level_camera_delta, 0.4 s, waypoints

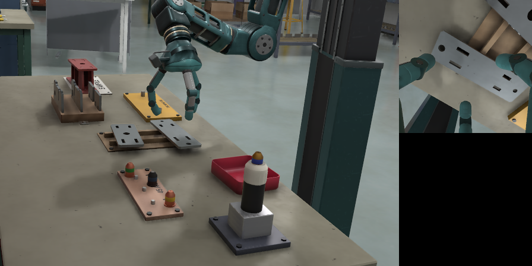R -17 375 1214, 6 99 -12, -42 14 90, 88, tips 0 -52 153, 45 26 153, -45 26 153. Base. Camera 461, 3 33 94, 100 -8 0

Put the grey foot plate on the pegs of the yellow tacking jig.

R501531501500499500501t500500500i500500500m500500500 B500500500
